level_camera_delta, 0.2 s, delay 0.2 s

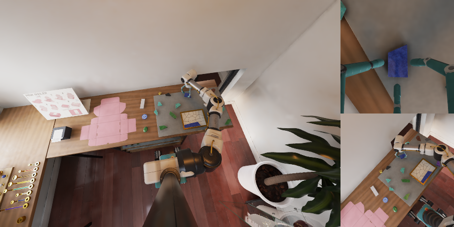R 185 1070 710, 0 100 0, -71 0 -70, 62, tips 0 -38 199, 32 19 199, -32 18 199. Base. Camera 1970, 0 92 40, 100 0 0

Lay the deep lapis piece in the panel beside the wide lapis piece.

R501523499500500500494t500504500i496498500m503498499 B500500500
